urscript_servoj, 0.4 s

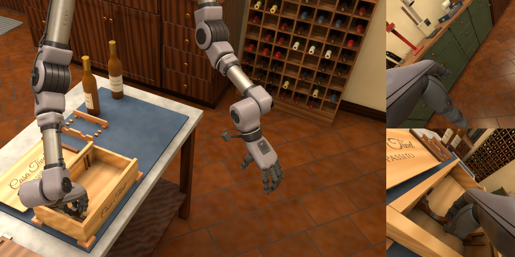R joints 13 30 40 60 -88 -151, 288 -466 46, 10 5 -99, -44 90 0, 11, tips 14 30 125, 21 56 126, 5 56 126, -11 47 122, -29 50 109. L joints 29 -13 50 160 43 -167, 617 15 160, 0 0 -100, -100 0 0, 96, tips 15 12 123, 26 -105 124, 5 -106 125, -16 -106 122, -40 -102 103. Torso joints 682. Base. Camera 1088 -697 1115, -55 50 -68, 64 77 5
servoj([0.2352, 0.5156, 0.7050, 1.0462, -1.5397, -2.6421]) # right
rq_move(227) # right
set_thumb([0.014, 0.030, 0.125]) # right
set_index([0.021, 0.056, 0.126]) # right
set_middle([0.005, 0.056, 0.126]) # right
set_ring([-0.011, 0.047, 0.122]) # right
set_little([-0.029, 0.050, 0.109]) # right
servoj([0.5088, -0.2352, 0.8697, 2.7993, 0.7586, -2.9212]) # left
rq_move(0) # left
set_thumb([0.015, 0.012, 0.123]) # left
set_index([0.026, -0.105, 0.124]) # left
set_middle([0.005, -0.106, 0.125]) # left
set_ring([-0.016, -0.106, 0.122]) # left
set_little([-0.040, -0.102, 0.103]) # left
set_torso([0.682])
set_base([0.000, 0.000, 0.0000])

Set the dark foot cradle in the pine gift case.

servoj([0.1449, 0.5491, 0.8912, 1.1015, -1.5826, -2.5428]) # right
rq_move(187) # right
set_thumb([0.015, 0.023, 0.124]) # right
set_index([0.022, 0.067, 0.126]) # right
set_middle([0.005, 0.066, 0.125]) # right
set_ring([-0.012, 0.061, 0.123]) # right
set_little([-0.031, 0.062, 0.110]) # right
set_base([0.000, 0.000, 0.0002])
